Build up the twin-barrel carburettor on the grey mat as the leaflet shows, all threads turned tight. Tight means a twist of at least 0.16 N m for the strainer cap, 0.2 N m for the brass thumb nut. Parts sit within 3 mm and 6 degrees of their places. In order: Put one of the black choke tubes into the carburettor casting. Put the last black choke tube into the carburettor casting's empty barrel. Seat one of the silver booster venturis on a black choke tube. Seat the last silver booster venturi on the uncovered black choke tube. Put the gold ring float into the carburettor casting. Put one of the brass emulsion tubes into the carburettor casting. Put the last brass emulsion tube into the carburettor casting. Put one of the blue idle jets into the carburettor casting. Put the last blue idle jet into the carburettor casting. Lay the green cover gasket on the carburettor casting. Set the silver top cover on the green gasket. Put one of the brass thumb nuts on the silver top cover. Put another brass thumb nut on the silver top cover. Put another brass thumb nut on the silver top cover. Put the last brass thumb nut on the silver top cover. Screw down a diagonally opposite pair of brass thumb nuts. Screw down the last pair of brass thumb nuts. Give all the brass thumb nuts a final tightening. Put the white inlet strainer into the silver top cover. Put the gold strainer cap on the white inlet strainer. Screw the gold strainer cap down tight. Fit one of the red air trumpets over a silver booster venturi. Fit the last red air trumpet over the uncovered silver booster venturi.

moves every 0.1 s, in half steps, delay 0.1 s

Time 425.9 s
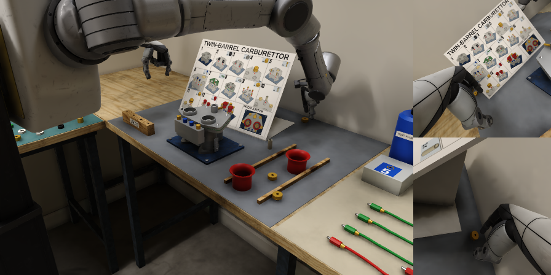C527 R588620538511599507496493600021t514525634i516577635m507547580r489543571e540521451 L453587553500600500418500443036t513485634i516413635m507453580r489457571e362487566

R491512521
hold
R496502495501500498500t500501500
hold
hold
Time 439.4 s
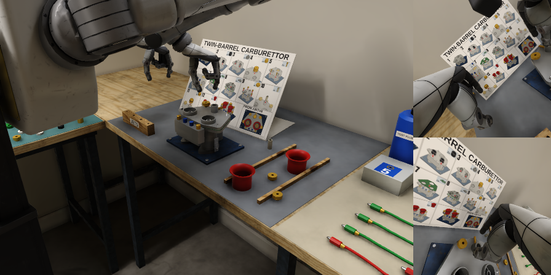C527 R498587511509599489597494522020t514525634i517576636m507547580r489543571e530505457 L455588548500600499416499445036t513485634i516413635m507453580r489457571e364488564

B455474462
B456475463
B462479468
B474486478
B489494490
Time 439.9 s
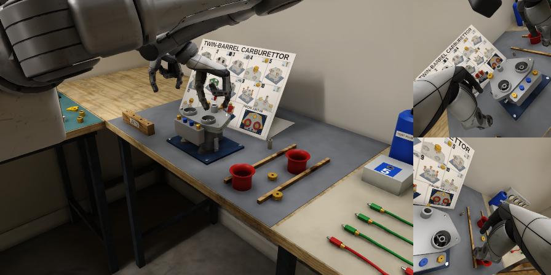C527 R504586470507599489599494509020t514525634i517576636m507547580r489543571e528505415 L466586511500600501410500456036t513485634i516413635m507453580r489457571e378487542

hold
hold
hold
hold
hold
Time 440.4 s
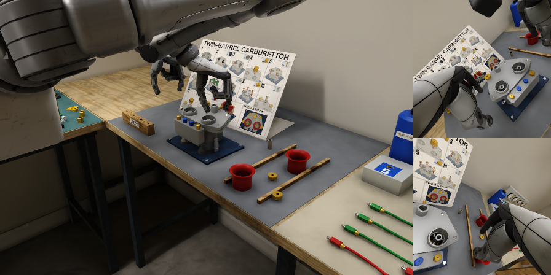C527 R505587470507599488599494508020t514525634i517576636m507547580r489543571e528505410 L467588512500600499410499457036t513485634i516413635m507453580r489457571e379488539

hold
hold
hold
E507498
E527493
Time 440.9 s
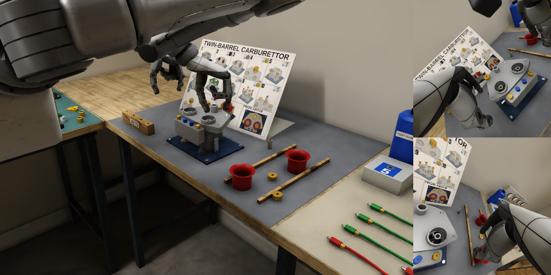C527 R504586469507599489599494508020t514525634i517576636m507547580r489543571e528505409 L466587511500600500410500457036t513485634i516413635m507453580r489457571e379488539

R498496495 L498496495 E553486
E569482
E563483
hold
hold
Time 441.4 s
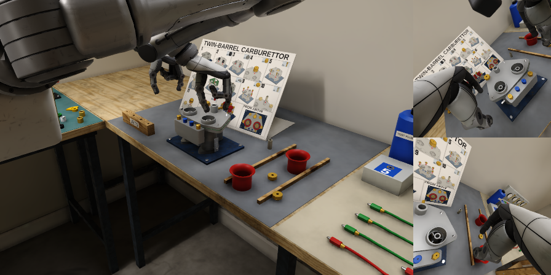C527 R504586469507599489599494508020t514525634i517576636m507547580r489543571e528505409 L466587510500600500410500457036t513485634i516413635m507453580r489457571e379487539

hold
hold
hold
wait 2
L490494515500494500500t500498500i500503500
L479490539500486500500t501494500i500506500
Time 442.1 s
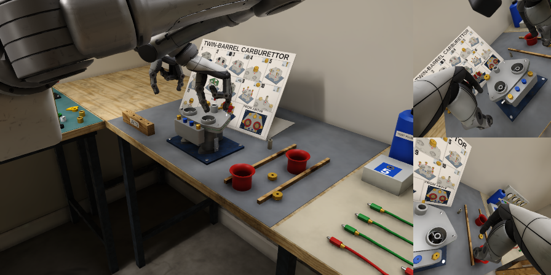C527 R504586469507599489599494508020t514525634i517576636m507547580r489543571e528505409 L466587511500600500410500457036t513485634i516413635m507453580r489457571e379487539

L470496564500478500500t501491500i500505500e452516507
L466504586501472499500t501497500i500505500
L467512598501470499500t500498500i500505500
L472518598500470500500t500498500e464530506
L481522599501468501500i500503500e477532508
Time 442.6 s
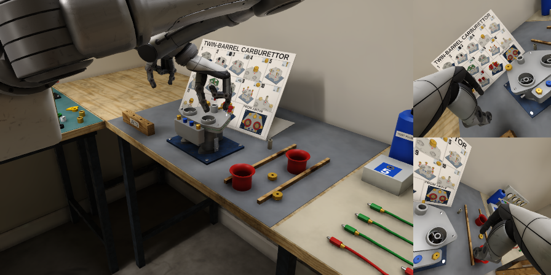C527 R504586469507599489599494508020t514525634i517576636m507547580r489543571e528505409 L459587530501600500420500439026t514479634i516420636m507453580r489457571e366491540

L488524597501468501500t500497499i500504499e496526507
L495528596503468500500t500499500i500501500e513522507
L501532596503468500500t500498500i500502500e527522508
L508538595503468500500t500494499i500506499m500500498r500499498e538528508
L515540594501470499500t500499500i500501500m500500501r501500500e551530507
